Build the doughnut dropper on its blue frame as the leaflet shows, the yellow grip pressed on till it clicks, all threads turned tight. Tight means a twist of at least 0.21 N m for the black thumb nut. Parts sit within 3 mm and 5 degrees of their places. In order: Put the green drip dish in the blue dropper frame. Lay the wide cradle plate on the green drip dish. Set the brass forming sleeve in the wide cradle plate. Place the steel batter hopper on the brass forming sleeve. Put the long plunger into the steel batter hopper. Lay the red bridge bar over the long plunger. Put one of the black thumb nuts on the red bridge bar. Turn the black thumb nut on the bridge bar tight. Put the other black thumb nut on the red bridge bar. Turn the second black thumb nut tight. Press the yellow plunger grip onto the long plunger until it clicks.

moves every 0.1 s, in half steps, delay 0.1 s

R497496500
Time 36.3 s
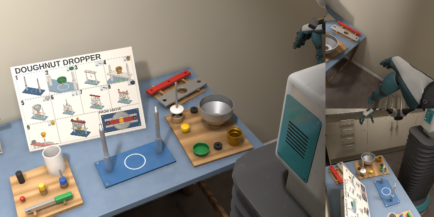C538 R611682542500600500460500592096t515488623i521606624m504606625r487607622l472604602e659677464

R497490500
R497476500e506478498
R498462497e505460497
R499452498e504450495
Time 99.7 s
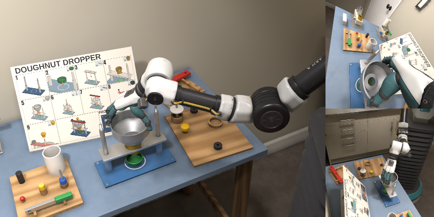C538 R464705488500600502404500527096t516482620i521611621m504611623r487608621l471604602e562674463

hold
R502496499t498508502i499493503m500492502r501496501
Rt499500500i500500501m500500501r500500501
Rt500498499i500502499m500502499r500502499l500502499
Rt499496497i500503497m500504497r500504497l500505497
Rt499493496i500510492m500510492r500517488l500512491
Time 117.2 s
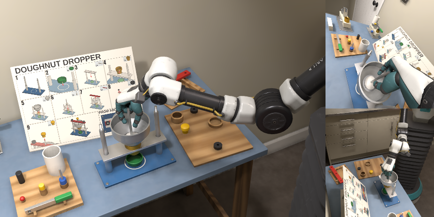C538 R464703490493600495410496544012t515528625i515565625m506544567r490541559l478541554e564676463

Rm500501504r500500503l500500503
Rm500500502r500500502l500500502
R502494499m500500502r500500502
R503490500m500500502
R503488500m500500502r500500502l501500501
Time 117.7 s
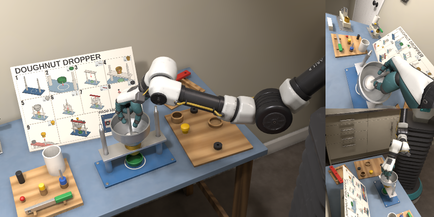C538 R464703490493600495410496544012t515528625i515566625m506544571r490541564l478540558e564676463

R503486500m500500502
R504482499
R503472498l500499501
R503452498
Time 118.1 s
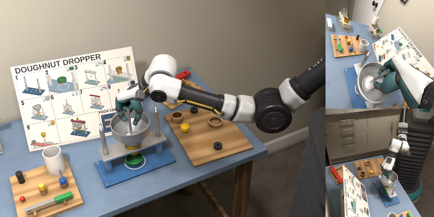C538 R464701491493600495410496544012t515528625i515565625m506544574r490540566l479540559e564676463

R500434497
R500430497
R500438497
R503454498
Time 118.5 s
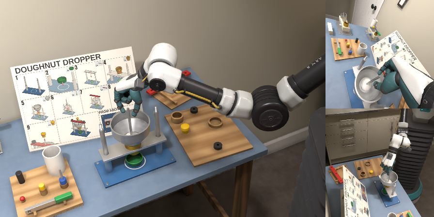C538 R464691491493600495410495544012t515528625i515565625m506544574r490540566l479539560e561673463

R502468499
hold
hold
hold
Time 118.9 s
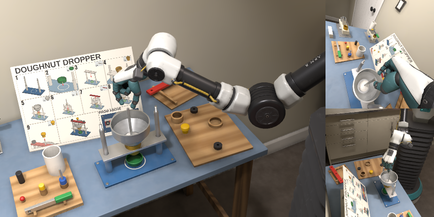C538 R464685491493600495410496544012t515528625i515565625m506544574r490540566l479539560e559671464

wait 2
Rt500496501i500506502m500500505
Rt500484502i500519502m499505523r500496511l501499504
Rt500470501i501530501m497528544r498511540l501501525
Rt500466498i505530498m497552543r497544553l497524545
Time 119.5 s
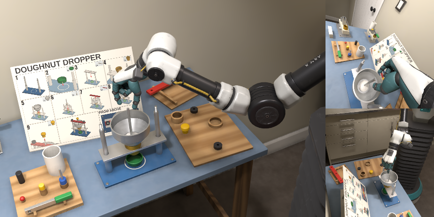C538 R464685491493600495410496544039t515512627i515585628m505549600r490537583l480537568e559671464

Rt500476496i506521496m497551525r497562541l492558539
Rm501536507r499550515l492561516
Rm501517501r501527500l496537498
Rm501508500r500513498l500513495
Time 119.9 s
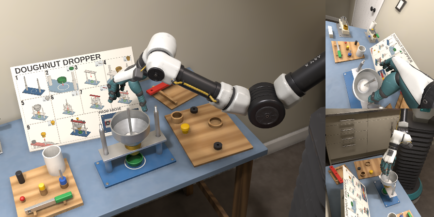C538 R464685491493600495410496544096t515489623i521601626m503602626r487598623l472595607e559671464

Rt500499500r500507499l501506497
Rl500505497
R503496498t500510502i500498500m500494500r500495500l500498501
R507494503t500516502i500491500m500488500r500488500l500491505
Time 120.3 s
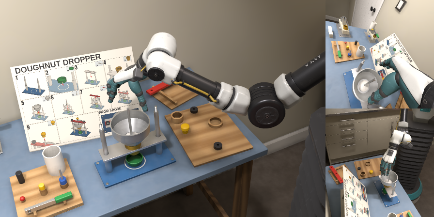C538 R464685491493600495410496544096t515488623i521601626m504606625r487607622l472603603e559671464

R512492511502502499500t500514501m500488500l500489505
R526488531502506499500t500508500i500494499m500488500r500489500l500496502
R542486549502510499500t500502499i500500499m500495500r500496500l500496501
R558484572499512498500t500502500i500497500m500496500r500496500l500498501
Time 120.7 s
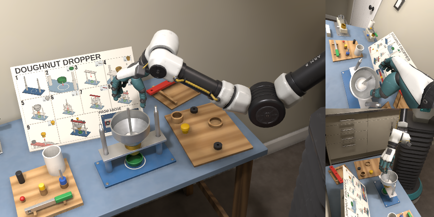C538 R467684495493600496411496546072t515504625i521591626m504591625r487592622l472593608e560672465

R567480585500514497500t500500499i500501500m501500500r500497500
R567480585500514497500t500505500i500499500m500498500
R559482574502512499500t500501500i500498500
R547488557502510499500t500504501i500499500
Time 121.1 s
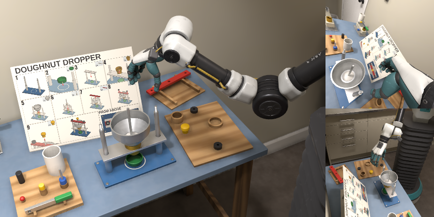C538 R478681511494600497416497553068t515507624i521591626m504589625r488589622l472591609e566675477

R534494542502508499500t500498500i500498500
R520502522
R510506510
hold
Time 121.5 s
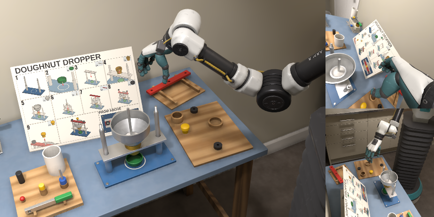C538 R484681518495600497418497557067t515506624i521588626m504588625r488589622l472591609e571677486

R502500499
hold
hold
B503499504
B511496514
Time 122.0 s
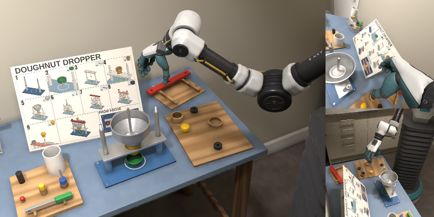C538 R484682519495600498418497557068t515505624i521588626m504588625r488589622l472591609e571677486

B523492529
R493502500499500498500 B532488541
B537487547
B535487545
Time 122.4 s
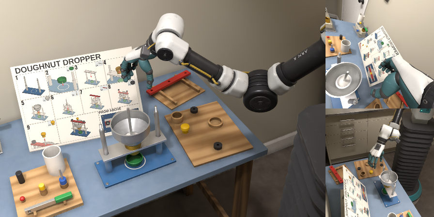C538 R467681511495600497413497550068t515505624i521588626m504588625r488589622l472590609e559677486

R502496496 B528490536
B516494521
hold
hold
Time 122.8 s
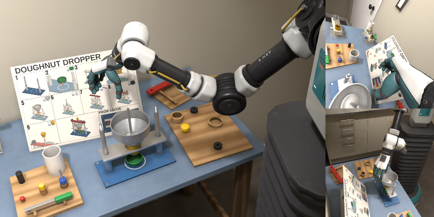C538 R448683502496600496409498542068t515505624i521588626m504588625r488589622l472590609e541677485

hold
hold
hold
hold
